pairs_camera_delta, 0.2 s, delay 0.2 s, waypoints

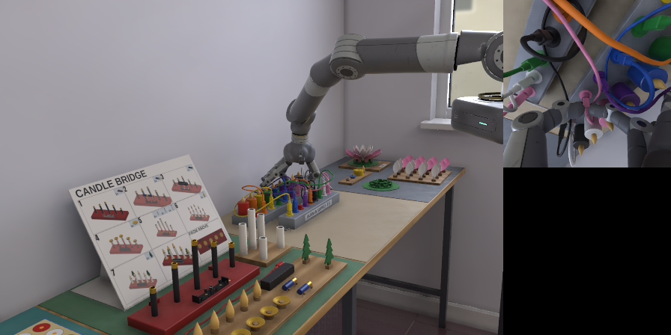R 169 66 1877, 0 92 40, -100 -2 4, 5, tips 0 -16 158, 30 126 155, 0 12 159, -30 123 158. Base. Camera 570, -4 -97 -23

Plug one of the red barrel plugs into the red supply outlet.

position x=+0 y=+8 z=+2 rotation rx=-0.2 ry=-0.6 rz=+0.3 grip=-5 thumb thumb_x=+0 thumb_y=+19 thumb_z=-12 index index_x=+0 index_y=+0 index_z=+0 middle middle_x=+0 middle_y=-30 middle_z=-21 ring ring_x=+0 ring_y=+4 ring_z=-4 | base forward=+0 left=+0 turn_left=+0.0
